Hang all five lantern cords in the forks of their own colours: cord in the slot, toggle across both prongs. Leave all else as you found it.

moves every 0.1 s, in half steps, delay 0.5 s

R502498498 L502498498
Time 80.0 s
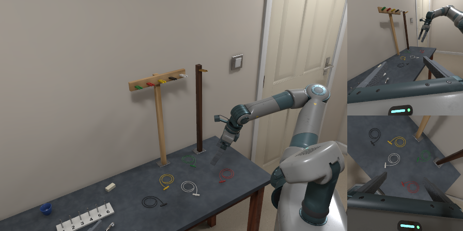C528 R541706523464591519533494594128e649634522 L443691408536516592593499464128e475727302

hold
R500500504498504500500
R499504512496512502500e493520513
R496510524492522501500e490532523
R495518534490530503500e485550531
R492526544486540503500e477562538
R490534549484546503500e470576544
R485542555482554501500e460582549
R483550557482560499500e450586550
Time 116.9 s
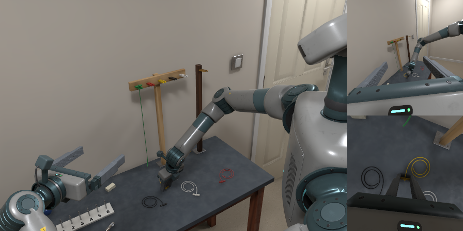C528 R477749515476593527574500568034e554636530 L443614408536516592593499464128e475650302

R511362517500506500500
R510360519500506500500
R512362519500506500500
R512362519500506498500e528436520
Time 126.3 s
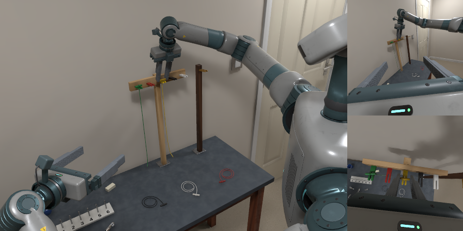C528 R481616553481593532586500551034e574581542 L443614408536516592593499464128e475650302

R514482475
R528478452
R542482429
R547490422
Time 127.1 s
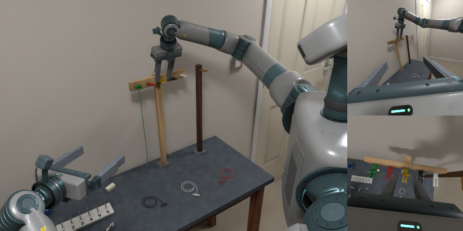C528 R483614549481593532586500551050e576581542 L443614408536516592593499464128e475650302

hold
hold
hold
hold
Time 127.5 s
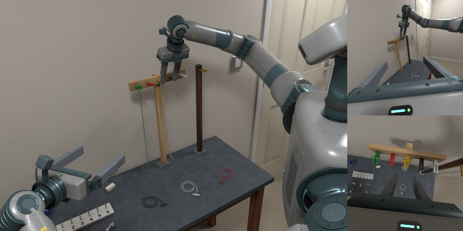C528 R490613538480592533586500551050e578581542 L443614408536516592593499464128e475650302

R502496496
hold
hold
R502496498
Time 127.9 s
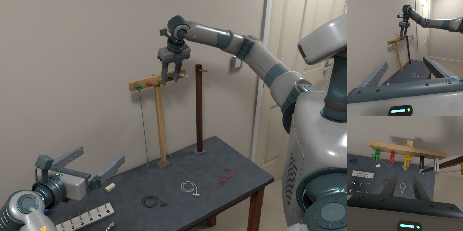C528 R490613538481593532586500551050e578581542 L443614408536516592593499464128e475650302

hold
hold
R502496496
hold
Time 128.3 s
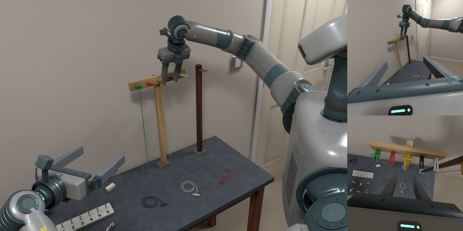C528 R490613538481593532586500551050e578581542 L443614408536516592593499464128e475650302

hold
hold
hold
hold
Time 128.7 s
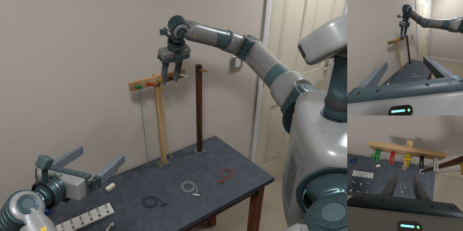C528 R490613538481593532586500551050e578581542 L443614408536516592593499464128e475650302

hold
hold
hold
hold
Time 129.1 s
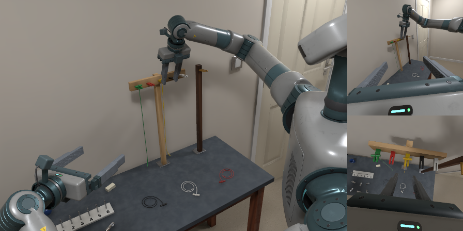C528 R490613538481593532586500551050e578581542 L443614408536516592593499464128e475650302

hold
R502500496
R501518488
R498540478
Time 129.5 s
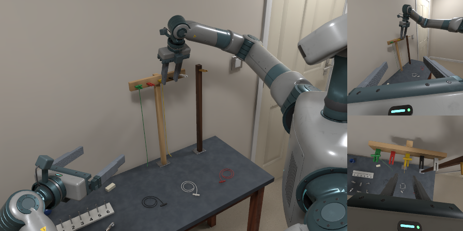C528 R490613538481593532586500551050e578581542 L443614408536516592593499464128e475650302

R495570465500502500500
R492594455
R490612449e484528501
R488620445498502500500
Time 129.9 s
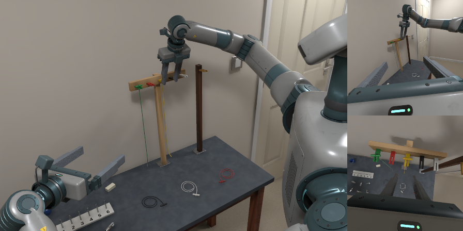C528 R490614537481593532586500551050e578581543 L443614408536516592593499464128e475650302

R489620443
R489620443498502500500
R491622443
R489622443498502500500
